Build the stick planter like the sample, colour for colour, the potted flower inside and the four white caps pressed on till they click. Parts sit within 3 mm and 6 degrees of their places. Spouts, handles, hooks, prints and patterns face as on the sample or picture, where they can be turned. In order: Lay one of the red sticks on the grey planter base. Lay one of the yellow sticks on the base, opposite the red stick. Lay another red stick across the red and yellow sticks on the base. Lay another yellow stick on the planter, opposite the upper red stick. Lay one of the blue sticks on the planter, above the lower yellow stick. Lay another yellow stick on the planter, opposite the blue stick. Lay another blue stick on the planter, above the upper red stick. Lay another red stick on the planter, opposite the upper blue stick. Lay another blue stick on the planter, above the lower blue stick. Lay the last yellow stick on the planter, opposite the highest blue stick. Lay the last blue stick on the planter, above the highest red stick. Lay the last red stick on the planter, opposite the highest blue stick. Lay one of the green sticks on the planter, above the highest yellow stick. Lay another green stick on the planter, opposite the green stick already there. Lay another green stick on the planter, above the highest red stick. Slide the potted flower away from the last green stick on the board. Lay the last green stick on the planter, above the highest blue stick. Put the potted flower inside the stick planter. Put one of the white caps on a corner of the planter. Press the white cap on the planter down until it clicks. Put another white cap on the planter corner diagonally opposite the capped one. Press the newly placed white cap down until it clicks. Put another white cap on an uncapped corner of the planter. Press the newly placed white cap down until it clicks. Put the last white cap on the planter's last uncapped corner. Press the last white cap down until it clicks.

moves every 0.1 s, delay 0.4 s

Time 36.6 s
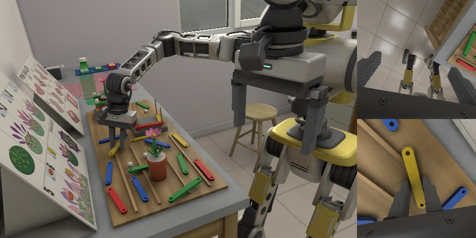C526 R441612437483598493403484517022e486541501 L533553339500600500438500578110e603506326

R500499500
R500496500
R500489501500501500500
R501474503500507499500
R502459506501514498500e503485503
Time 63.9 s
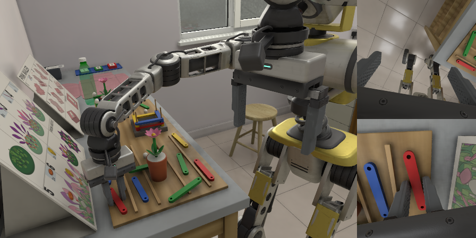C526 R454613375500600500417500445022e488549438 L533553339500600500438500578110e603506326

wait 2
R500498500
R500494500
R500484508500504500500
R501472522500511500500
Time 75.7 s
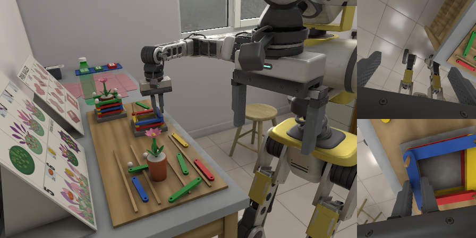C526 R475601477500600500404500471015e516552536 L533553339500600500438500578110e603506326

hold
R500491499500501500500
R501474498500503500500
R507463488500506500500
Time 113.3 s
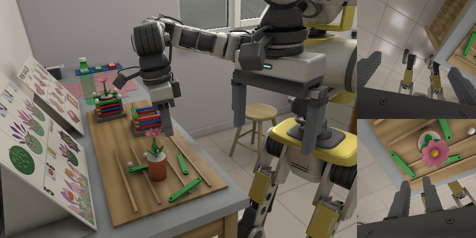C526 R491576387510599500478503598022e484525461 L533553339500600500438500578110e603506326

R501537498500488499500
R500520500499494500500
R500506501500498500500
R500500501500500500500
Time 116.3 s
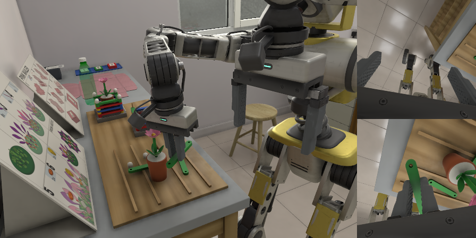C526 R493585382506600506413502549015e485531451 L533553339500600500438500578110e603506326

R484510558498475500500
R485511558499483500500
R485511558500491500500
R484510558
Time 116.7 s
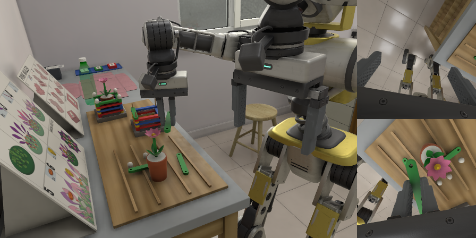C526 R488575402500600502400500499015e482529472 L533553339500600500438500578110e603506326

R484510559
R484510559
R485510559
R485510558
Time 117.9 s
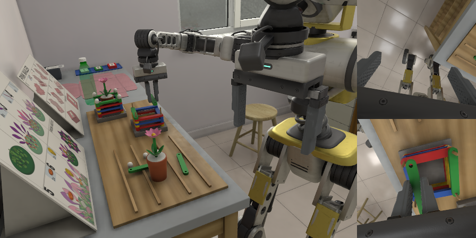C526 R472586472500600500404500472015e510547532 L533553339500600500438500578110e603506326

R514507504e510506507
R511508504e509504506
R504507502e505502502
R501508500
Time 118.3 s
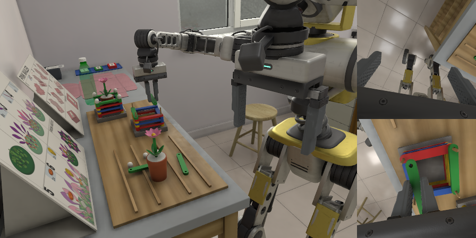C526 R472587473500600500404500471015e510547532 L533553339500600500438500578110e603506326

R500509499
R500515500
R500520500
R500514500
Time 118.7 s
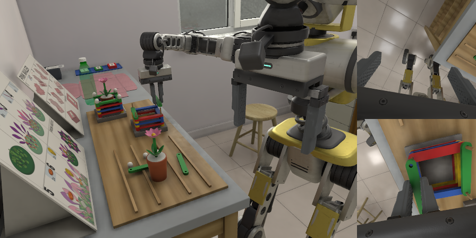C526 R476590474500600500404500471015e513549534 L533553339500600500438500578110e603506326

R500505500
hold
hold
R500500500500501500510
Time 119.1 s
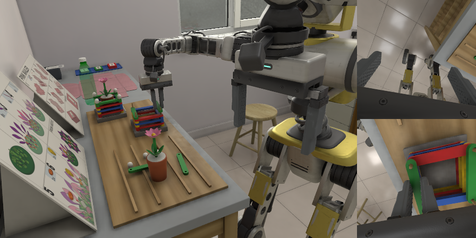C526 R476596474500600500404500471015e514549534 L533553339500600500438500578110e603506326

R500500500500501500507
hold
hold
R500498500
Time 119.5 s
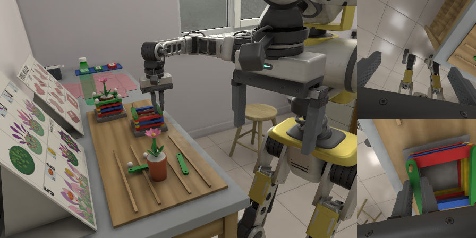C526 R476597474500600500404500471015e514549535 L533553339500600500438500578110e603506326

R501487498
R502475492499500500500
R508477475498501499500
R514486458496501498500
R517498448495502498500
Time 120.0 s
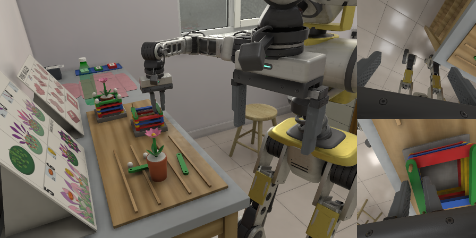C526 R476597474500600500404500472022e514549535 L533553339500600500438500578110e603506326

R518508446495502498500
R518514446495502498500
R518516446494503498500e475491467
R518517446494503499500
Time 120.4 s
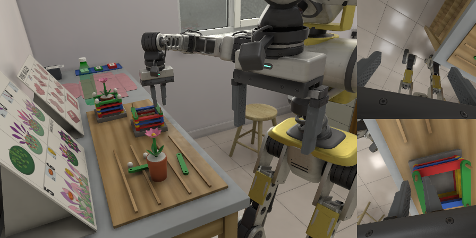C526 R479588463501600497404500473022e507547530 L533553339500600500438500578110e603506326

R517516446494502499500
R518518446494502499500
R516519449495502499500
R513520460
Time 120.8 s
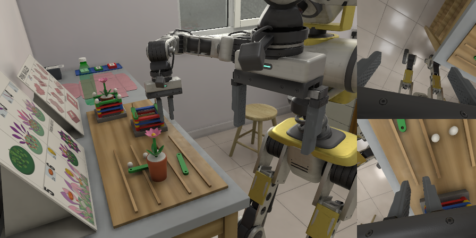C526 R486593440503599489403501476022e495544517 L533553339500600500438500578110e603506326

R508519472
R504512486
R501504496
hold
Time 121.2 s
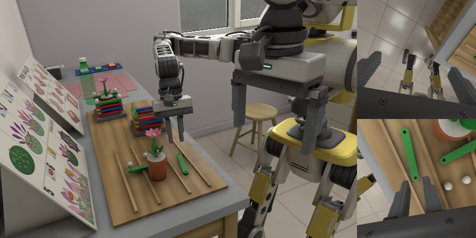C526 R493601417504598482402500479022e485543499 L533553339500600500438500578110e603506326

R499500500
hold
R500504500
R500508500
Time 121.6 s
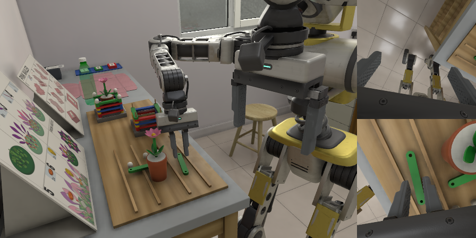C526 R495606409504598481402500479022e482544491 L533553339500600500438500578110e603506326

R500510500
R500511500e500501498
R500511500
R500510500
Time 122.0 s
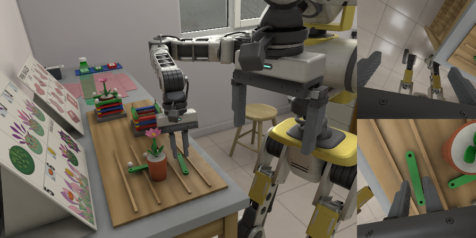C526 R495607409504598481402500479022e482544491 L533553339500600500438500578110e603506326

R500507500
hold
hold
hold
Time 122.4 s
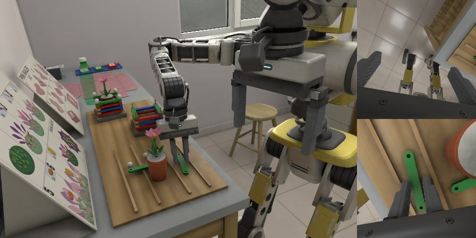C526 R495612409504598481402500479022e482546490 L533553339500600500438500578110e603507326

R500500500499500500489
hold
hold
hold
R500498500
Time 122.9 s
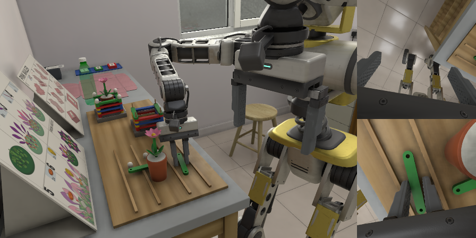C526 R495613409504598481402500479022e482546490 L533553339500600500438500578110e603507326

R500495500
R496487507500505500500
R487477521500516500500
R480472534500526500500
R478476539501533500500
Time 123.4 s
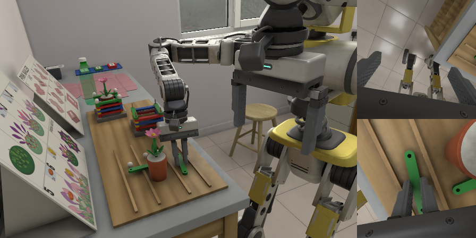C526 R495613409504598480402500479014e482546490 L533553339500600500438500578110e603507326

R477481540501536500500
R477483539501537500500
R477484539500537500500
R477484539500537500500
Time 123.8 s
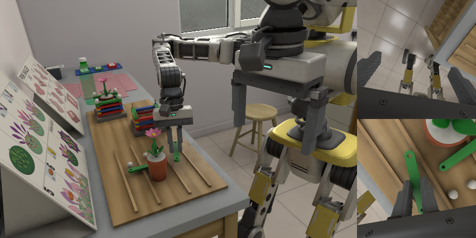C526 R490604417500598479400500501014e486544501 L533553339500600500438500578110e603507326

R477484540501537500500
R477483541501537500500
R478483540501534500500
R480485536500528500500
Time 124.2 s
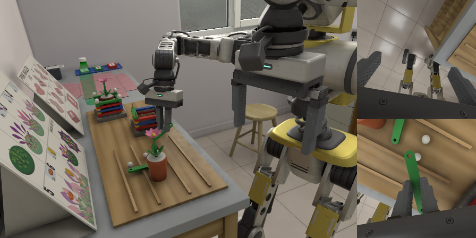C526 R481596435490598483415500553014e494545516 L533553339500600500438500578110e603507326

R486490527500519500500
R493495513501509500500
hold
hold
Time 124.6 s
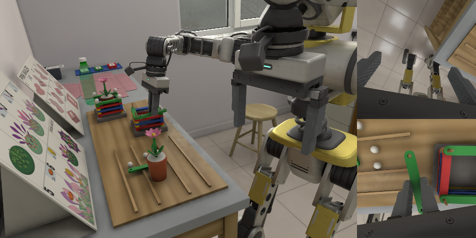C526 R472589453482598491455500589014e503547526 L533553339500600500438500578110e603507326

hold
R498504505
R497507509
R498508508
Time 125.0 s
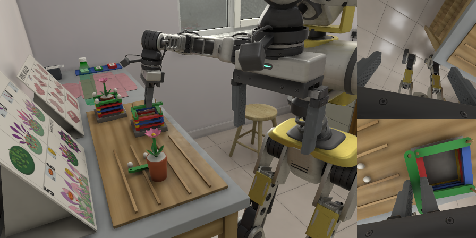C526 R468586460481598495472500596014e505547528 L533553339500600500438500578110e603507326

R499507503
R499507500
R500509500
R500512500
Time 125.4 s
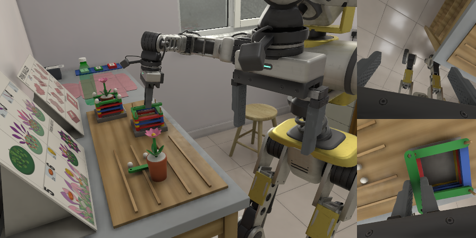C526 R467587462481598495471500596014e507548529 L533553339500600500438500578110e603507326

R500514500
R500509500
hold
hold
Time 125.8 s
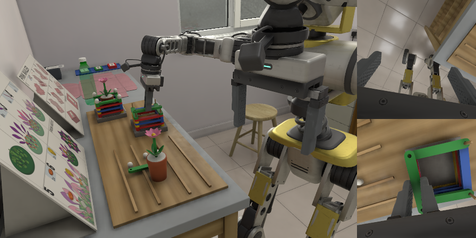C526 R467591463481598495471500596015e508548530 L533553339500600500438500578110e603507326

R500500500500500500540
R500500500500500500540
R500500500500500500538
hold
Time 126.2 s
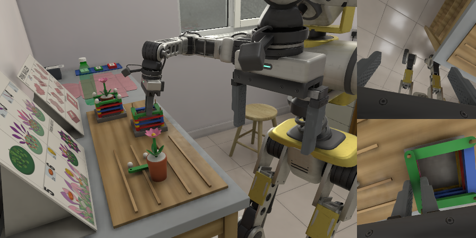C526 R467595463481598495471500596014e508549530 L533553339500600500438500578110e603507326

hold
hold
R501498498
R502488490
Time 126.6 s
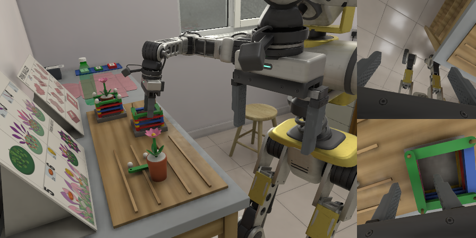C526 R467595463481598495471500596056e508549530 L533553339500600500438500578110e603507326

R504478478500500499500
R508476461501500497500
R511478447502500495500e463479455
R512481439502500494500e463474445
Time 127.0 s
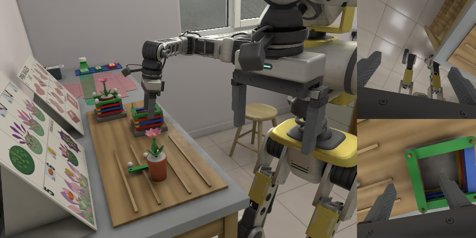C526 R467594462481598495471500596070e508549530 L533553339500600500438500578110e603507326

R512482439502500494500e469475441
R514484439502500493500e476478440
R514484439501500494500e482482437
R513484438501500495500e488485437
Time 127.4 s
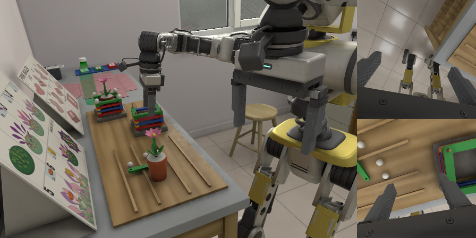C526 R470584443486599496471500596070e496543518 L533553339500600500438500578110e603507326

R513487440501500495500e494487437
R511494450501500497500e499491449
R507501463e501497464
R503503480e501500482
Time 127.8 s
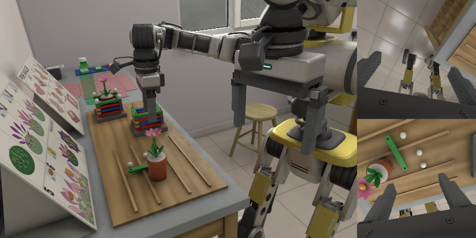C526 R475577417496600499472500596070e484534492 L533553339500600500438500578110e603507326

Re501499495
R500500500
hold
R500502500
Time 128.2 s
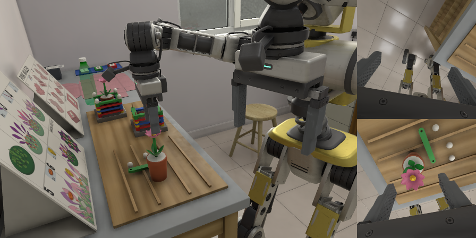C526 R479575397500600501472499596070e482530469 L533553339500600500438500578110e603507326

R500515500
R500529501
R500537500
R500539500
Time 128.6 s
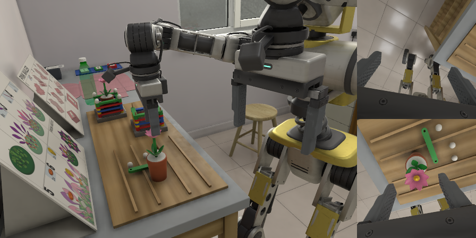C526 R479575397500600500472500596070e482529468 L533553339500600500438500578110e603507326

R500534500
R500526500
R500518500
R500511500
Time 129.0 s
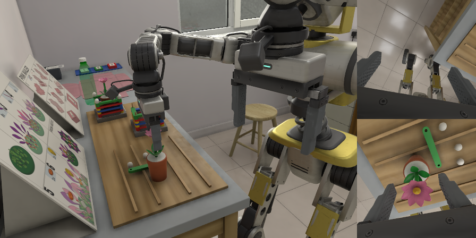C526 R479587397500600500472499596070e481534468 L533553339500600500438500578110e603507326

hold
R500501500
hold
hold
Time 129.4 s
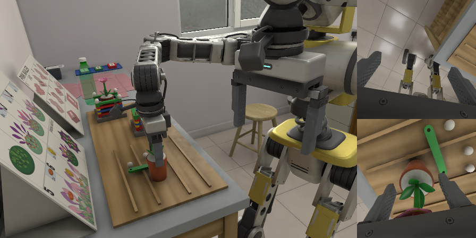C526 R479598397500600500472500596070e480539468 L533553339500600500438500578110e603507326

R500500500500500500482
hold
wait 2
R500498500
R500494500
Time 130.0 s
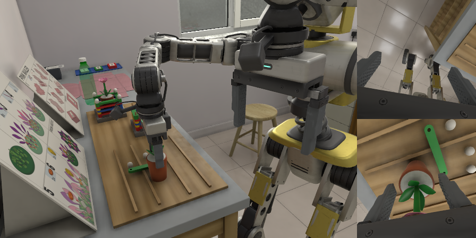C526 R479598397500600500472500596065e480540469 L533553339500600500438500578110e603507326

R503491495
R510491485
R515494479
R515500480
R510503486
